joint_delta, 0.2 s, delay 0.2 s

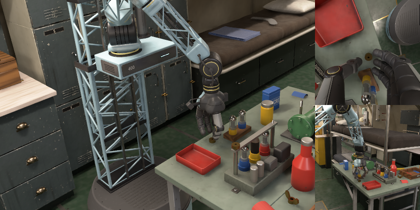R joints 37 48 44 118 -56 38 -112, 632 -27 52, 1 0 -100, -92 40 -1, 30, tips 0 -27 175, 30 23 177, 0 27 178, -30 24 177. Torso joints 575. Camera 1500 -962 826, -70 55 -45, 65 76 -9

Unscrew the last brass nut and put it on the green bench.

R508443504457626547674504t500498501i500503500m500501501r500503501
